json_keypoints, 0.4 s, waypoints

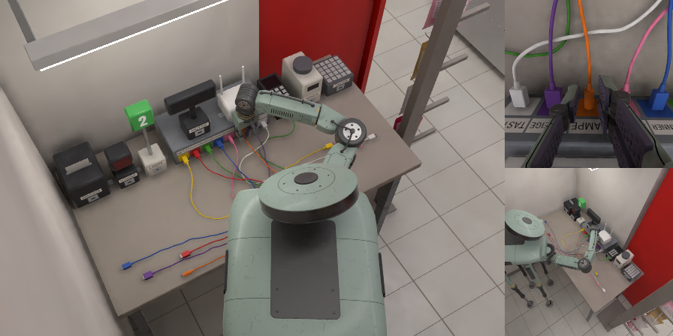R 667 181 57, 11 6 -99, -52 86 0, 23. Base. Camera -577 99 1771, 54 2 -84, 3 -100 -1
{"arm": {"points": [654.3, 173.8, 175.8, 678.0, 163.0, 56.8, 656.0, 199.5, 56.7]}, "base": [0.0, 0.0, 0.000]}

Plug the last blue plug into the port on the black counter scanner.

{"arm": {"points": [594.7, 155.6, 218.8, 622.8, 146.7, 99.8, 589.0, 184.4, 99.7]}, "base": [0.2, 0.1, 0.000]}
